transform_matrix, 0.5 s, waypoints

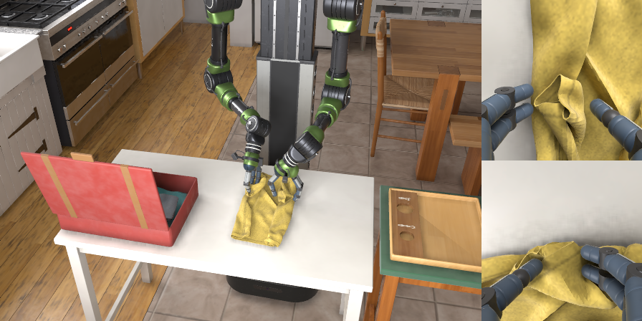R 360 -49 26, 3 0 -100, -99 14 -3, 41, tips 0 -30 145, 12 29 147, -12 29 147. L 400 90 35, 5 0 -100, 0 -100 0, 61, tips 0 40 145, 12 -39 147, -12 -39 146. Base. Camera 1933 310 1232, -80 -20 -56, -24 97 -1
right matrix: -0.142 -0.989 0.033 0.360 -0.990 0.142 0.004 -0.049 -0.009 -0.032 -0.999 0.026; gripper: 0.041; thumb: 0.000 -0.030 0.145; index: 0.012 0.029 0.147; middle: -0.012 0.029 0.147
left matrix: 0.999 -0.001 0.053 0.400 -0.001 -1.000 0.001 0.090 0.053 -0.001 -0.999 0.035; gripper: 0.061; thumb: 0.000 0.040 0.145; index: 0.012 -0.039 0.147; middle: -0.012 -0.039 0.146
base: 0.000 0.000 0.000

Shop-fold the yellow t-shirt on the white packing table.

right matrix: -0.141 -0.989 0.033 0.360 -0.990 0.141 0.004 -0.049 -0.008 -0.032 -0.999 0.026; gripper: 0.025; thumb: 0.000 -0.022 0.145; index: 0.012 0.018 0.147; middle: -0.012 0.020 0.147
left matrix: 0.999 0.000 0.053 0.400 -0.001 -1.000 0.001 0.090 0.053 -0.001 -0.999 0.035; gripper: 0.043; thumb: 0.000 0.030 0.145; index: 0.012 -0.029 0.147; middle: -0.012 -0.029 0.146
